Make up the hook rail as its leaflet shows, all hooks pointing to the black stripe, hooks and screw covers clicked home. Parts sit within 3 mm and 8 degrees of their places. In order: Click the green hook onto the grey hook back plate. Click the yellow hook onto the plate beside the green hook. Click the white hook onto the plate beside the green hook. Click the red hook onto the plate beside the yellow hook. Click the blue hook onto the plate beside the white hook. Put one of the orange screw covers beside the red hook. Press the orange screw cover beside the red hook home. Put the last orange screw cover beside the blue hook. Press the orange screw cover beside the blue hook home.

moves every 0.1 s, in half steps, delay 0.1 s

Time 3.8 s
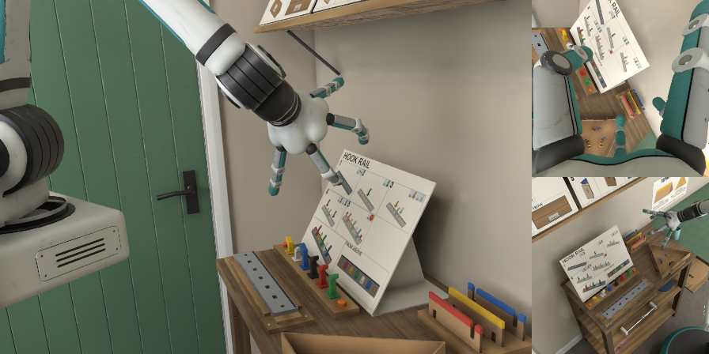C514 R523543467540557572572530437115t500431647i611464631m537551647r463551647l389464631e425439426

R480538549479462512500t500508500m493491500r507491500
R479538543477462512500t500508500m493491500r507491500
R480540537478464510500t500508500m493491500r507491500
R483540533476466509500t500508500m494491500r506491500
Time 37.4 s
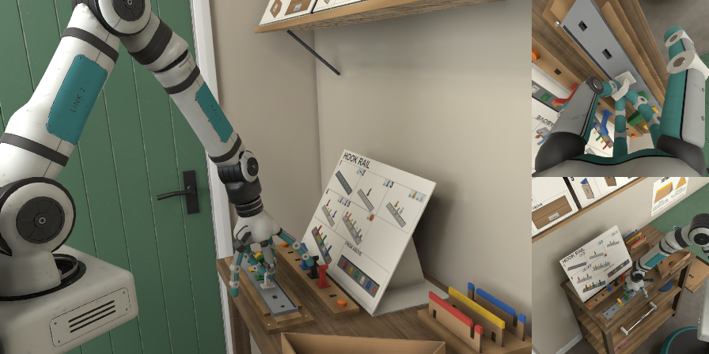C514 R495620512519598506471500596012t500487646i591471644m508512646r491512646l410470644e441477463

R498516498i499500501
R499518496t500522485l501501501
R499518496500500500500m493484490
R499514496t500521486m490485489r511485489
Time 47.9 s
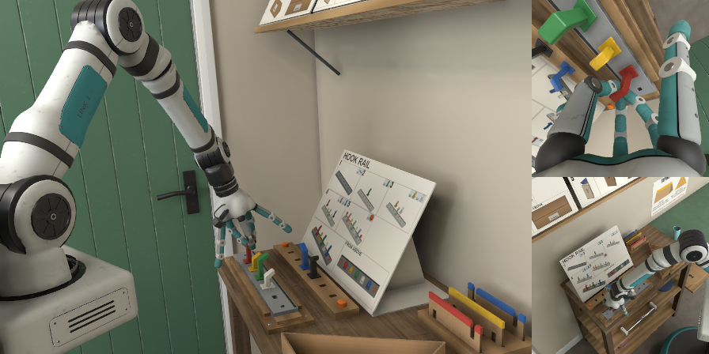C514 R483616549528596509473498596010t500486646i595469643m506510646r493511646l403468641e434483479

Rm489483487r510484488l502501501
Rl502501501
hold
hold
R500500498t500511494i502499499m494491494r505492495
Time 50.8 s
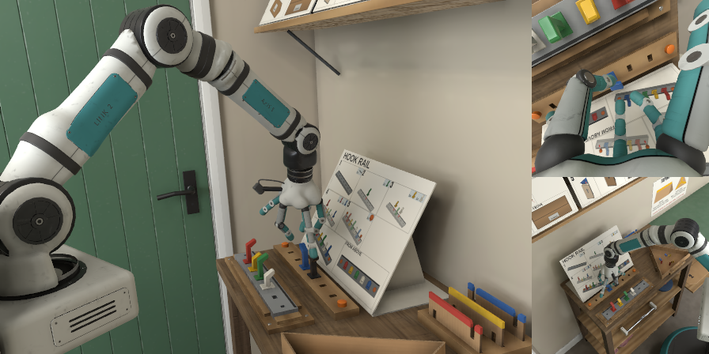C514 R516609541494597523591496541033t500475647i613463629m514520646r485520646l388464630e457491470

R509518494506528509500
R503512496503516505500
R498506498
hold
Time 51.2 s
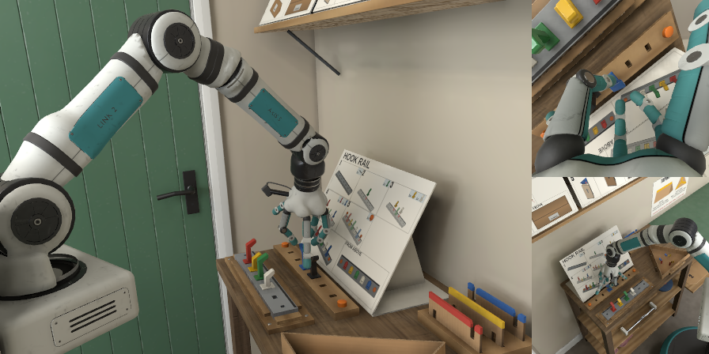C514 R517612541493596527596500528033t500475647i613463629m514520646r485520646l388464630e459492470

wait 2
R498500498t500504500m498498500r502498500l499499499
R498504498t500505500m497496500r503497500
R498514498t500505500r503497500
R499520496t500505500m497496500r503496500
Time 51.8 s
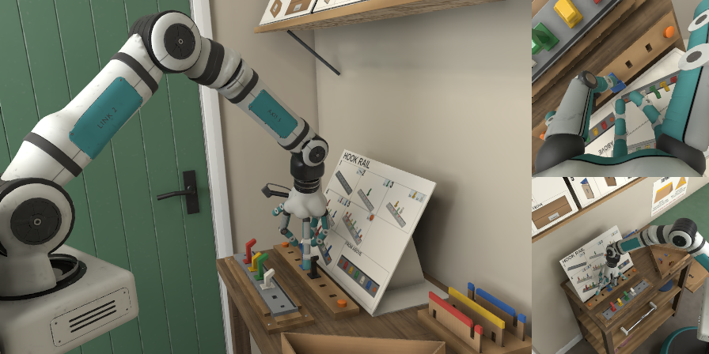C514 R517614541493596527596499528027t500479647i613463629m513518647r487518646l388463630e459493471

R499520496t500505500m497496500r503496500
R498516498t500505500m497496500r503496500
R498508498t500505500m497496500r503496500
R498502498m497496500r503496500
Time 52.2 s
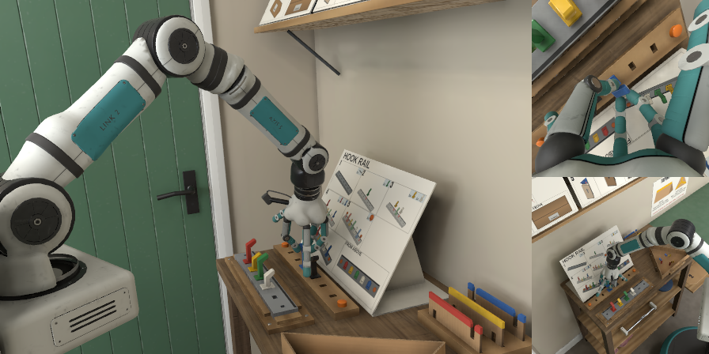C514 R517618540493596527596500528016t500485647i613463629m510514647r490514647l387463629e460495471

Rt500502499m499498499r501498499
Rt500506496i497501503m497496497r502496497l502501501
R498498498t500509494i494502505m496494495r503494495l505502504
R498494498i494502505r504494496l506502505
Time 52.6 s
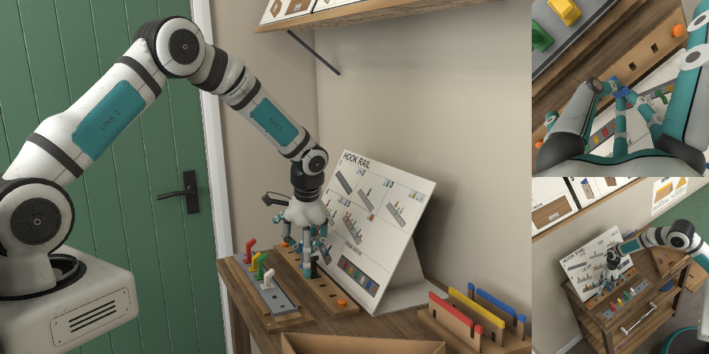C514 R517618540493596527596500528014t500486647i610464631m508513647r491513646l390464631e460495471

R498482498500504500500t500509495i494502505m496493496r504493496l506502505
R499468496500512500500i494502505l506502505
R495456487500526500500i494502505l506502505
R490450478500540500500i494502504l506502504
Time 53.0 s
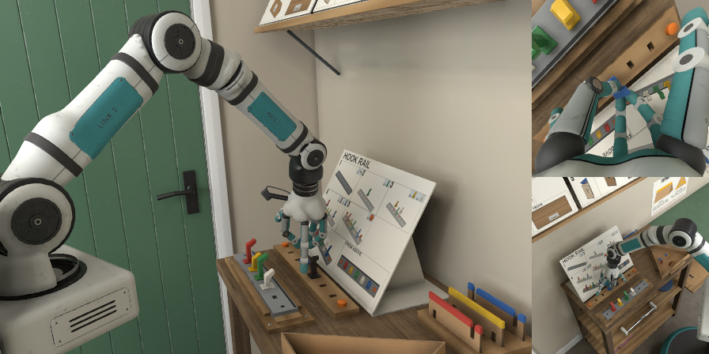C514 R516612539495596527598499518013t500487646i603467637m508513646r492513646l397466637e457490469

R482450466500550500500i494502504l506502504
R478456455500554500500i494502504l507502504
R473464442500554500500i494502504m497493496l507502504
R471472433500554500500
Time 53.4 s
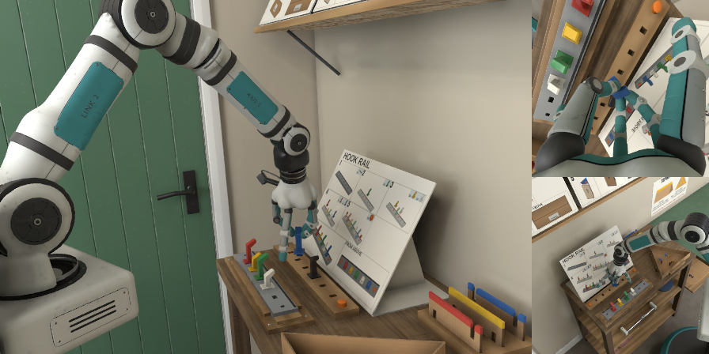C514 R512603530507596527598499479013t500487646i596469642m508513646r492513646l405469642e448479461

R467482428500554500500r503493497l505502503
R466490426500554502500
R465498428500556502500
R467504430500556500500
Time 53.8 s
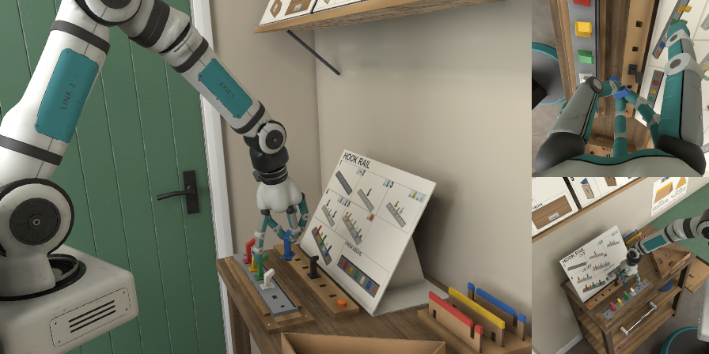C514 R505601514517596523581500441013t500487646i593470644m508512646r491513646l409471645e438471452

R470514435498556500500
R473520442498556500500
R478528455500554500500
R482532466500552500500
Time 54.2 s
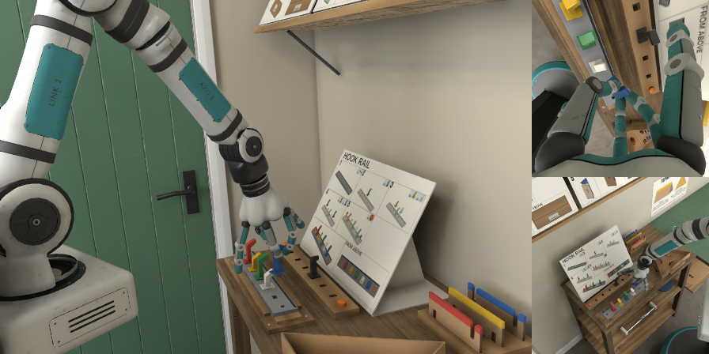C514 R500605502525596514550500413013t500487646i593470644m508512646r491513646l410471645e434469449

R490532478500540500500
R496528489500528500500
R499518494500516500500
R498508498
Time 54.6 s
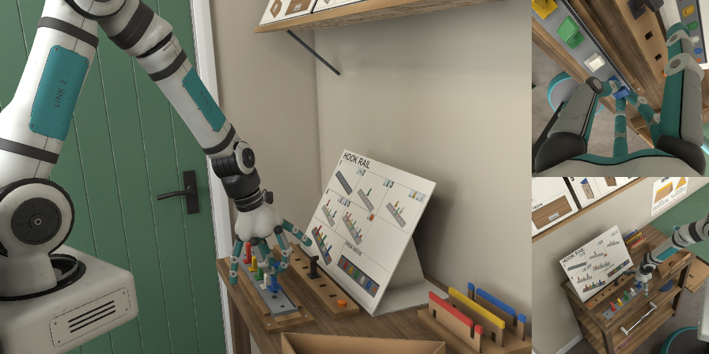C514 R499611499527596508529500404013t500487646i593470644m508512646r491513646l410471645e436470452

R498502498
hold
hold
Rm498492497r503493496
hold
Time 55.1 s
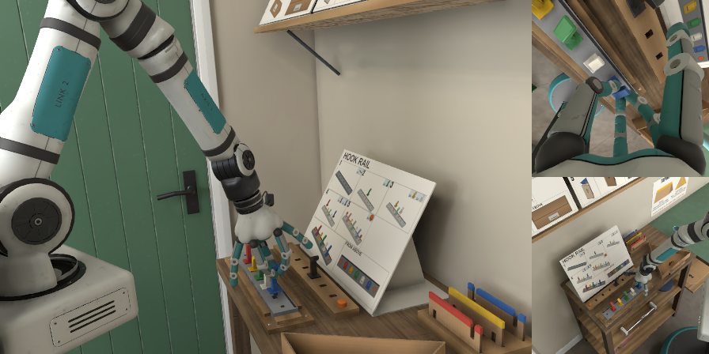C514 R499612499527596508529500404013t500487646i593470644m508512646r491513646l410471645e436470453

hold
R499498496500500502500
R499500496
R500502498499500504500
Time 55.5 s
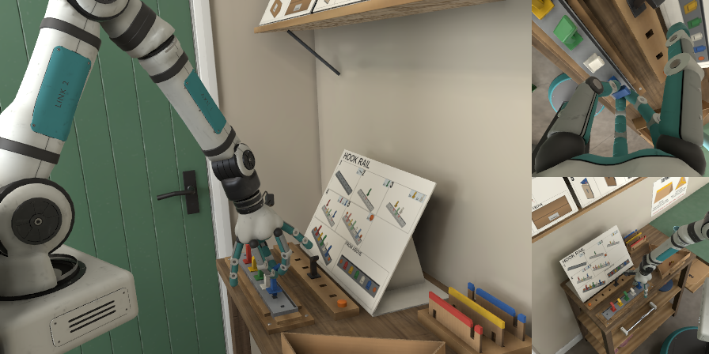C514 R498612499526596508529500404013t500486646i593470644m509512647r492512646l410471645e436471453

R502504498501500506500
R503508496
R501512496500502502500
R499510496
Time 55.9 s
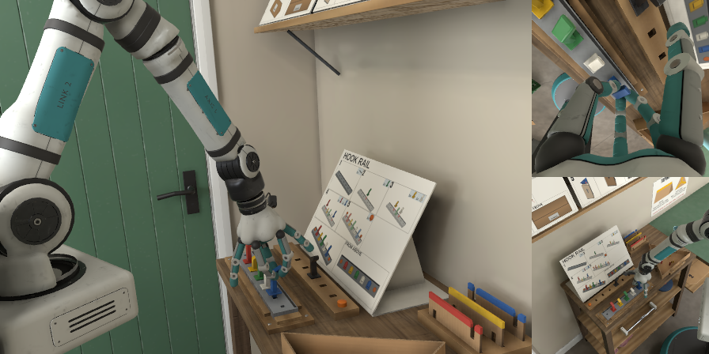C514 R499614499523597508528501404013t500486646i593470644m509512647r492512646l410471645e438472454

hold
R498500498
hold
hold
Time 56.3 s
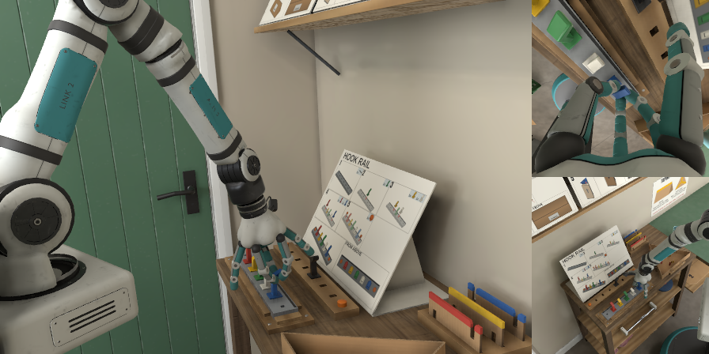C514 R499615499523597507528500404013t500486646i593470644m509512647r492512646l410471645e439472454

hold
R500502498t500514492i502500499m494489493r505489494l499499499
R500504498t500521486m490483488r509484489
R498510498t500522486i501500499l500500499
R499516496l501501500
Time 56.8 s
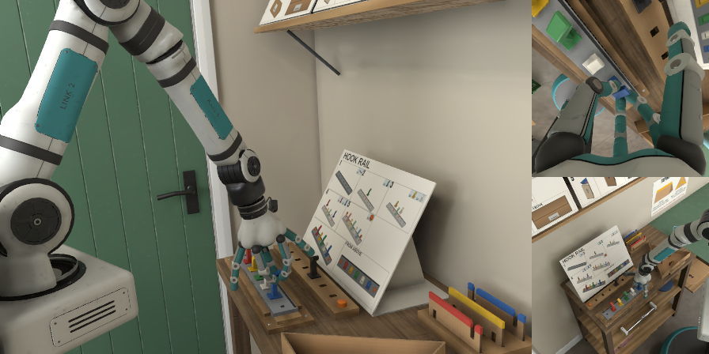C514 R499616499523597507528500404011t500487646i595470643m508511646r492512646l409470644e439472455

R499518496i499500500
R497518495i497500501r507484490
R499512496i497501501m489485489r509485490
R501506496t500521486i497501502l501500501
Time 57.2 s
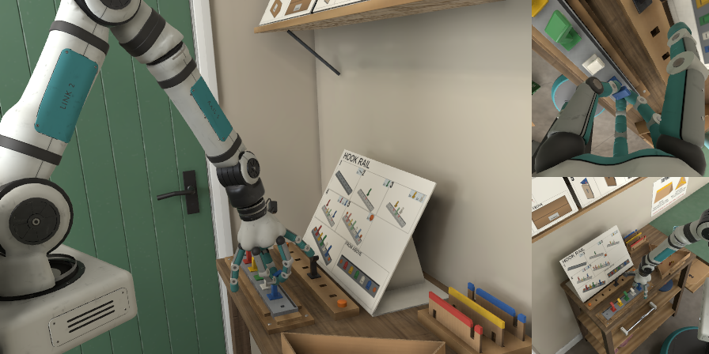C514 R499616499524597508528501404011t500487646i592470644m508511646r493512645l410471644e440473455

R501498496
R499492496
R500492498
Ri500500499m490484489r510484489
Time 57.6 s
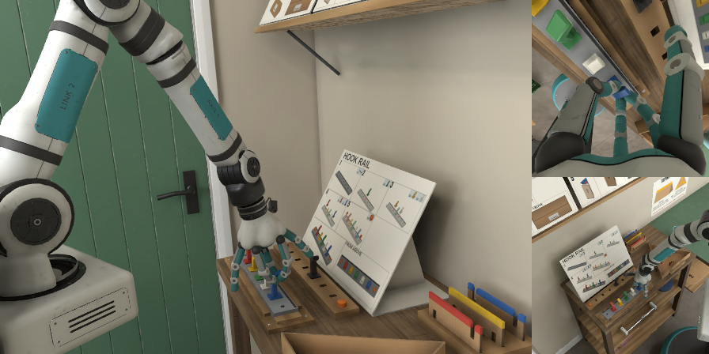C514 R499616499523597507528500404011t500487646i590471645m507512646r493512646l411471645e439472455

hold
R499496496
Ri499500500r510484488
hold
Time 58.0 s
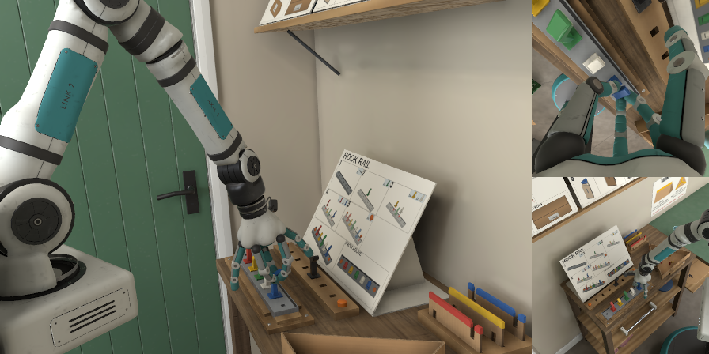C514 R499615499523597507528500404011t500487646i589471645m507511646r493512646l411471645e439472454

hold
R499500496t500511494m495492495r505492495
R501502496t500501500i501500500m499500500r500500501
Rt500499500m500501500r500501500
R500500498r500501499
Rt500500499m501500499r500500499
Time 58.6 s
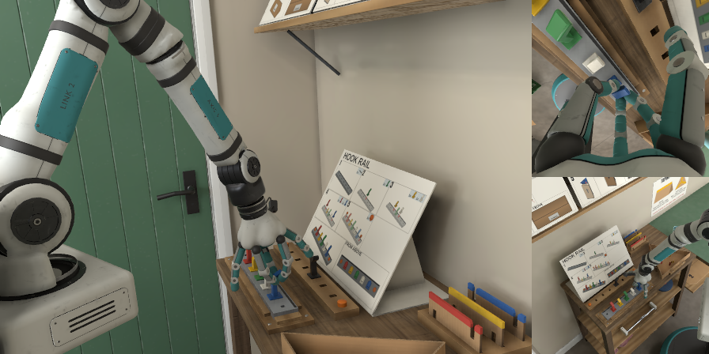C514 R499616499523597507528500404015t500485647i590471645m508513647r492513647l411471645e439472455

R500498498t500500499m501501499r499501499
R498492498t500495499i501500499m504504500r497504500l498499499
R500484502t500491499i511496493m506507500r495506500l488496493
R500472518500498500500t500492500i513496492m505505501l484495490
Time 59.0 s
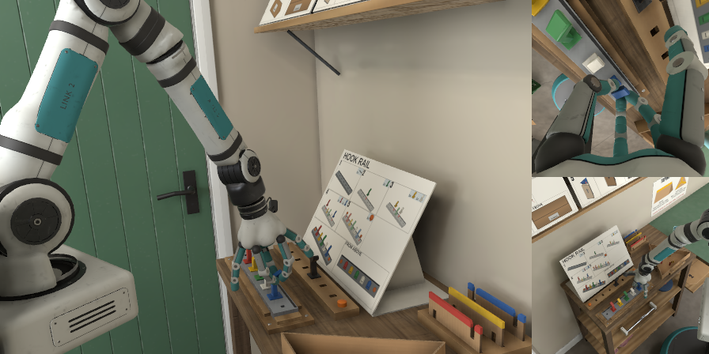C514 R499615499523597507528500404020t500482646i591471644m510515646r490515646l410471645e438472454

R505464538500494502500t500496501i513496492r497503501l484495490
R507468565498480502500t500500501i512496491l488496491
R507476585495466503500i510497492l492497493
R509486596493458505500i506498495l495498495
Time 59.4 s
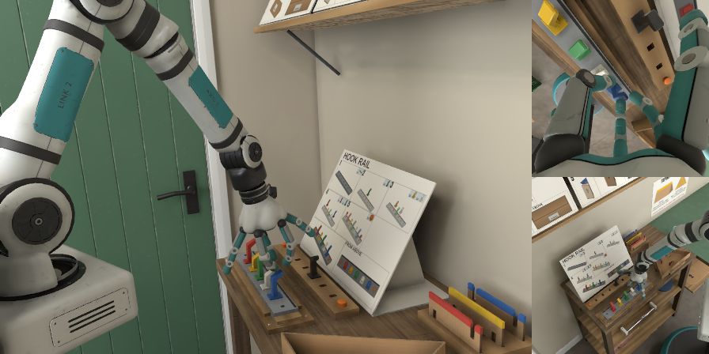C514 R500608510522597508538499408031t500476647i607465634m514519646r487519647l392465633e438473457

R511494600493452505500
R510498602493448505500i502499499
R512500604493448505500i502499499l499500499
R512506604493450505500
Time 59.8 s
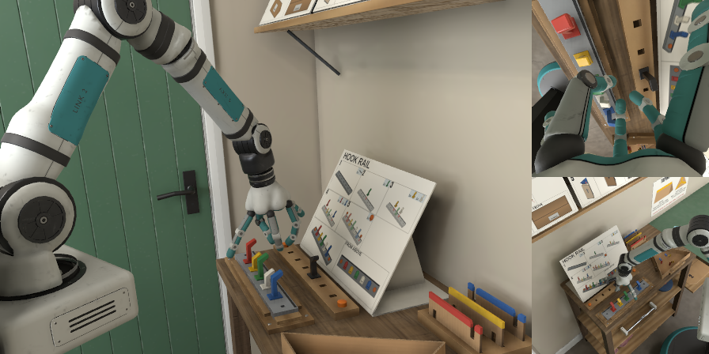C514 R502607533515599508569496428031t500477647i613463629m514519646r487520647l388463629e443481470

R510510604495452505500
R510514602495450505500
R511518596495448503500
R511526590493448503500
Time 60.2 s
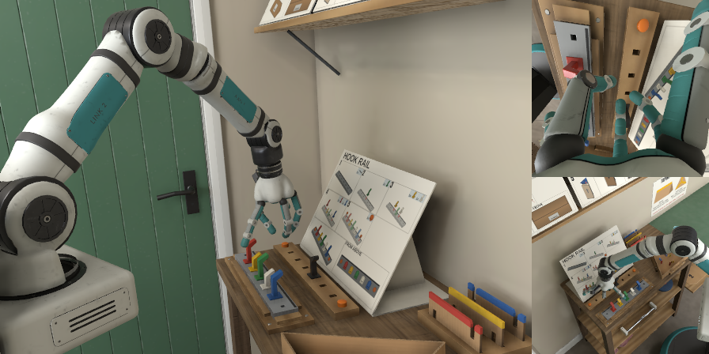C514 R504610556508599507591495459031t500477647i612464630m514519646r487520647l388463629e448496484

R509530579493448505500
R507536565495448505500
R507540548495448505500
R504540529495456503500
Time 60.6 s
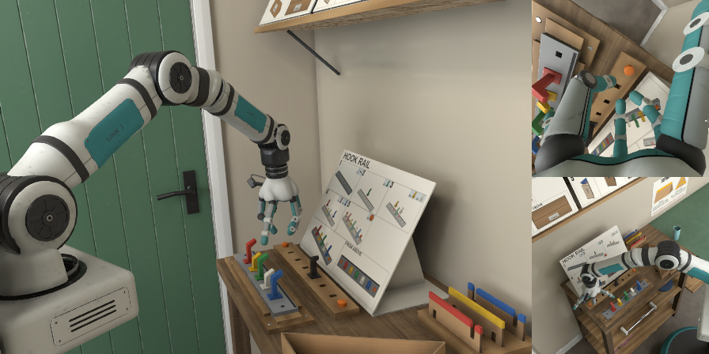C514 R505618573502600503600498498031t500477647i612464630m514519646r487520647l388463629e453515495

R503538515498468502500
R501528506500482502500
R500520500
R500512498
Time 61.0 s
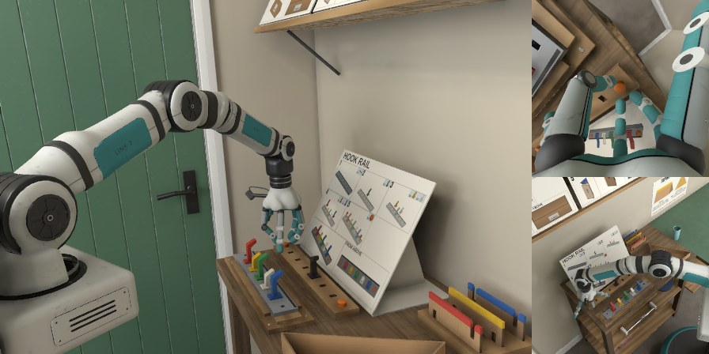C514 R506626576500600500598500519031t500477647i612464630m514519646r487520647l388463629e454523497

R501506496
R499502496
hold
hold
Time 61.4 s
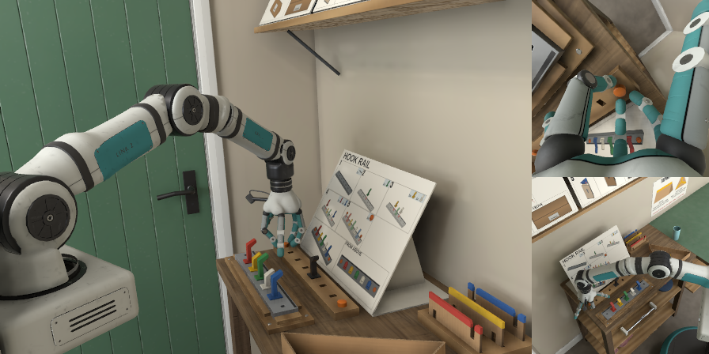C514 R506627576500600501598500519031t500477647i612464630m514519646r487520647l388463629e454523497

R500498498
Rr499499500
hold
Rt500502500m499499500r501498500
R499500496t500505500m497496500r503496500
R499502496t500505500
Rt500505500m497496500r503496500
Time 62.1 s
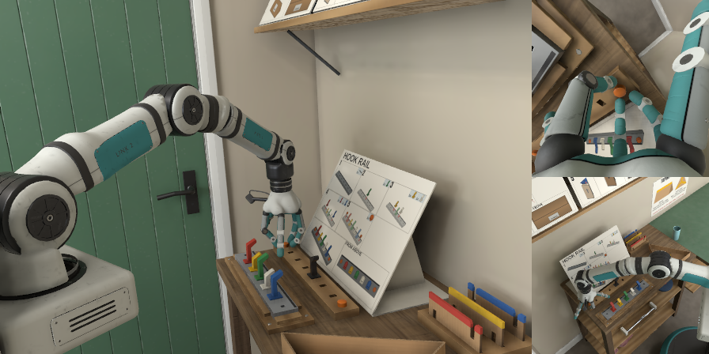C514 R506627576500600501598500519025t500480647i612464630m512517647r488517647l388463629e454523497

Rt500505500m497496500r503496500
Rt500505500m497496500r503496500
Rm497496500r503496500
Rt500502499m499498499r501499499
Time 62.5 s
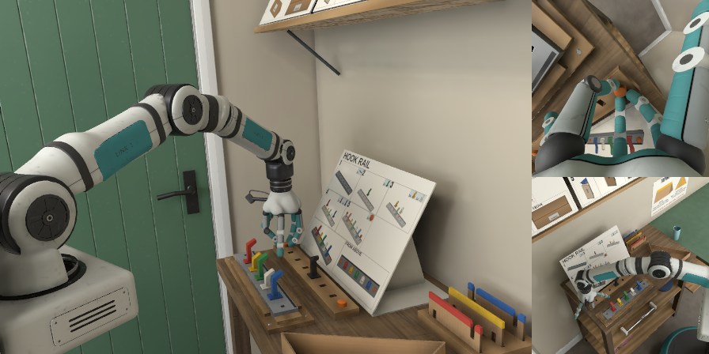C514 R506627576500600501598500519017t500484647i612464630m510514648r490513647l388463629e454523497

Rt500506497i499500500m497496497r503496497l501500502
R499502496t500510494i497501503m494493495r506493495l504501503
R499496496t500512493i494502505m493491494r507491494l506502505
R499478494i494502505l506502505
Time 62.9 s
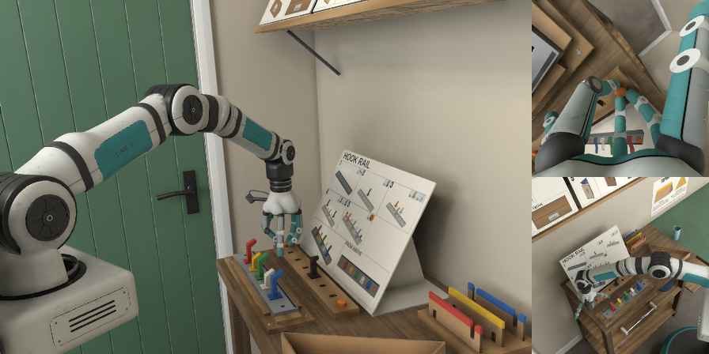C514 R506627576500600501598500519015t500485647i608465633m510513647r490513647l390464631e454523497

R493456493t500510494i494502505l506502505
R477436483i494502505l506502505
R457426471r506491495l506502504
R435438456m494492495l506502504
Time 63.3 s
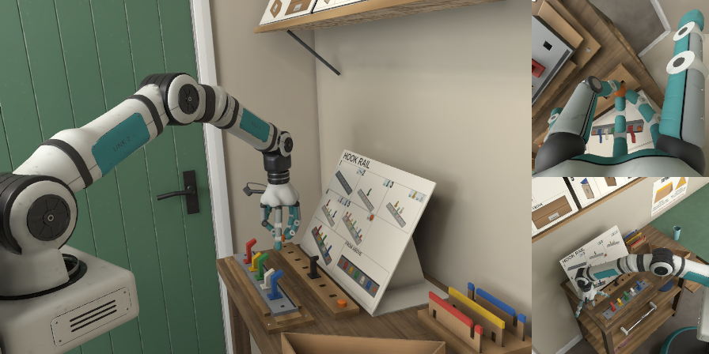C514 R502617574500600501598500519015t500486646i601467639m510513647r491513647l397466637e450510494

R421466447498500500500l506502504
R417500447l507502504
R424528452l507502504
R448544465l507502504
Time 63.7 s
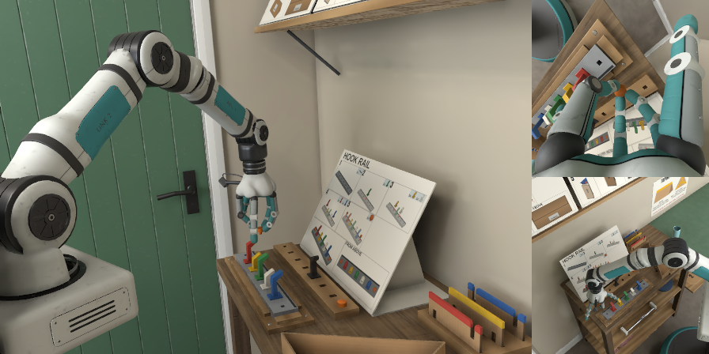C514 R485613563501600501598499519015t500486646i600467640m510513647r491513647l405469642e442495488

R471544480
R490530490
R497514495
hold
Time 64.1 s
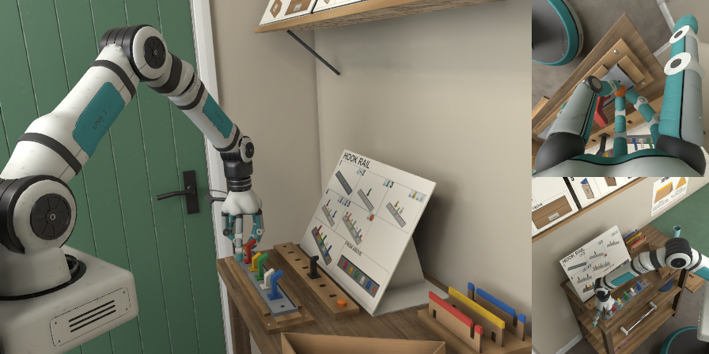C514 R480621560501600500598499519015t500486646i600467640m510513647r491513647l410470645e441496489

hold
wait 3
R501500496
hold
R499500496
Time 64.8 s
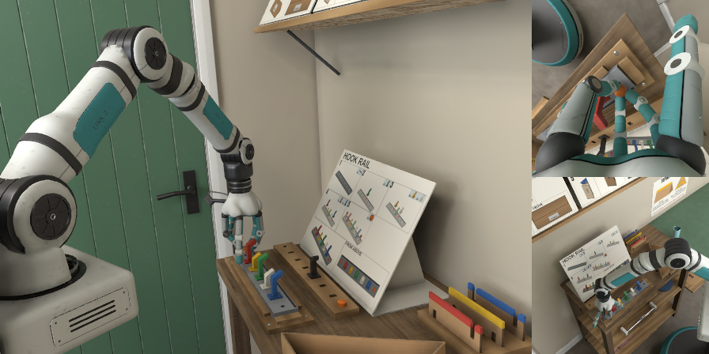C514 R480622560500600500598500519015t500486646i600467640m510513647r491513647l410471645e441496489

R499502496
R499506496
R501510496
R501508496
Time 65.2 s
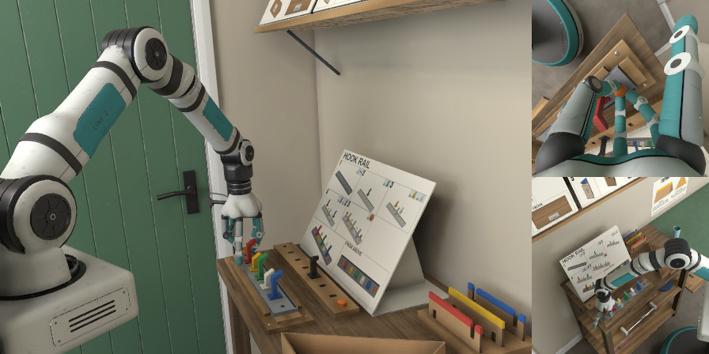C514 R479623560500600500598500519015t500486646i600467640m510513647r491513647l410471645e441497489

R500504498
hold
hold
hold
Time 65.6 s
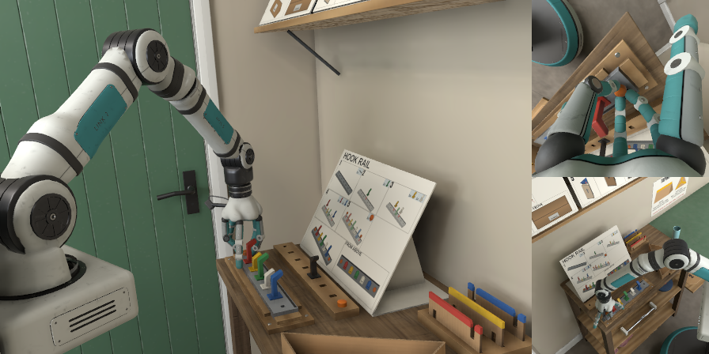C514 R480624560500600500598500519015t500486646i600467640m510513647r491513647l410471645e442497489

Rt500510495m493492495r505491494
Rt500507496m495494496r504493495
R501500496t500503499m498498499r502498499
R501502496t500500499m501500500r500501500
Rt500500499m501501500
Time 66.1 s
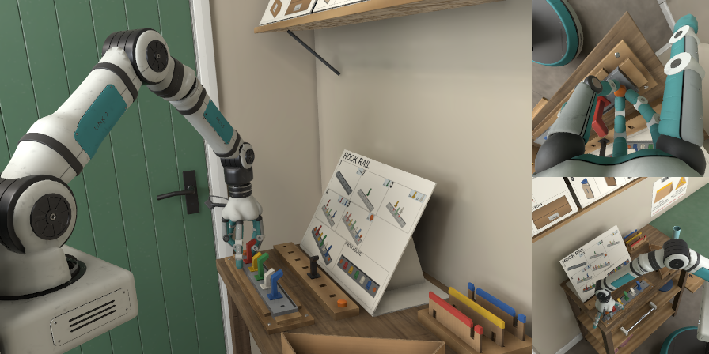C514 R480625560500600500598500519016t500485647i600467640m510513647r490513647l410471645e442497490

Rt500499500r500501500
Rt500499500m501501500r499501500
R498494498t500497500m502503500r498503500
R500484498t500496500m502504500r498503500
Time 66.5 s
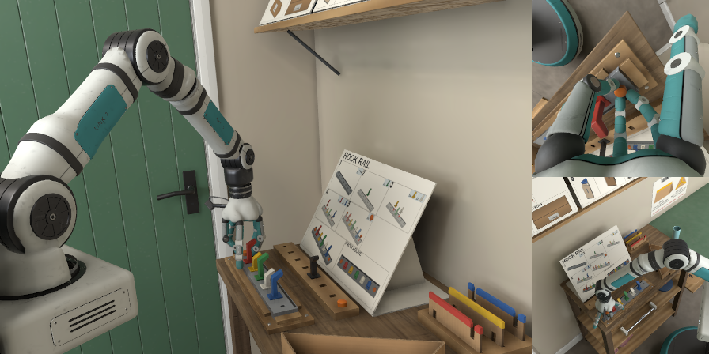C514 R480625559500600500598500519019t500483647i600467640m511514647r489514647l410471645e442497489

R504476499i503499498m502503500l495498497
R515480499i507498495m501501500l487496492
R524488501l482495489
R524500501i505499496l485495490
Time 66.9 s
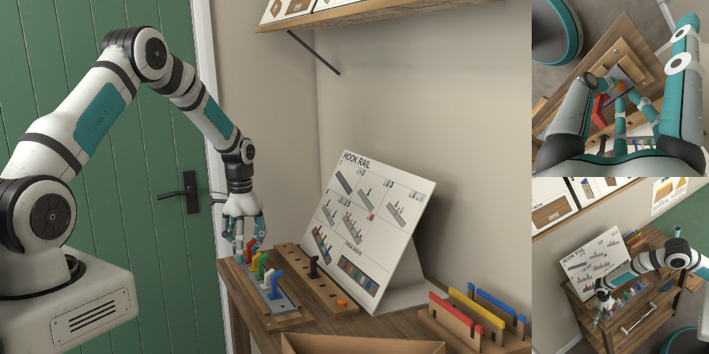C514 R482621560500600500598499519026t500479647i604466637m513517647r488517647l402468641e442497489

R516506501i504499497l490497492
R508510500i504499497l495498495
R502514498i504499497l496499497
R501520496i504499496
